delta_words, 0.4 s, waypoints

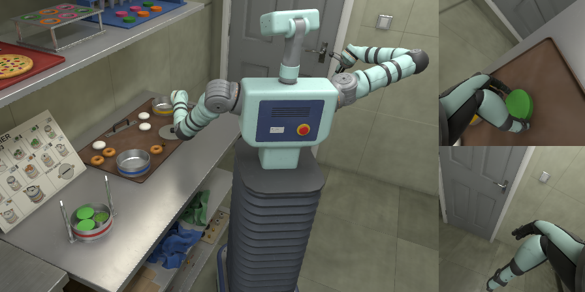R 606 716 1658, -28 94 19, 56 0 83, 81, tips 13 -10 103, 18 89 104, 3 90 105. L -160 1008 1687, 0 100 0, 8 0 -100, 35, tips 13 -8 105, 13 -74 105, 6 -37 58. Base. Camera 1884, 2 57 82, 100 -4 0

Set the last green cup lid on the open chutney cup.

R right 0 tipaway 0 L left 1 up 14 close 15t501489500i501512500m500500497 B500500500
